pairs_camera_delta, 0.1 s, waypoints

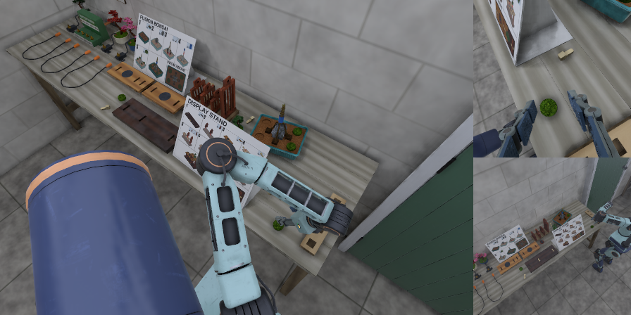R 183 204 971, -28 15 95, 80 -50 32, 58. Base. Camera 1026, -1 -57 -82

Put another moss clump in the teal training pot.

position x=-9 y=+28 z=+15 rotation rx=-1.0 ry=-0.5 rz=-0.7 | base forward=+0 left=+0 turn_left=+0.0
